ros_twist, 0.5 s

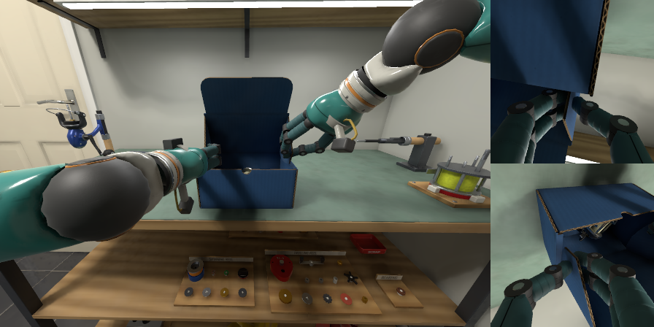R 550 -104 914, 58 41 -71, -17 91 38, 0, tips 0 -8 144, 12 8 147, -12 11 147. L 554 91 907, 98 -16 -11, 15 99 -8, 0, tips 0 7 145, 12 -8 146, -12 -8 146. Base. Head 0 20. Camera 196 0 1011, 94 0 -34, 0 -100 0

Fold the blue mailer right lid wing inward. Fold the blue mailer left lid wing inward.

right_twist: {linear: {x: -0.038, y: -0.008, z: 0.122}, angular: {x: -0.37, y: -0.14, z: 0.27}}
right_gripper: {position: 0.046}
right_thumb: {thumb_x: 0.000, thumb_y: -0.053, thumb_z: 0.003}
right_index: {index_x: 0.000, index_y: 0.054, index_z: -0.002}
right_middle: {middle_x: 0.000, middle_y: 0.054, middle_z: -0.002}
left_twist: {linear: {x: 0.000, y: 0.000, z: 0.000}, angular: {x: 0.00, y: 0.00, z: 0.00}}
left_gripper: {position: 0.000}
left_thumb: {thumb_x: 0.000, thumb_y: 0.000, thumb_z: 0.000}
left_index: {index_x: 0.000, index_y: 0.000, index_z: 0.000}
left_middle: {middle_x: 0.000, middle_y: 0.003, middle_z: -0.001}
cmd_vel: {linear: {x: 0.000, y: 0.000}, angular: {z: 0.000}}
head: {pan: 0.00, tilt: 0.00}
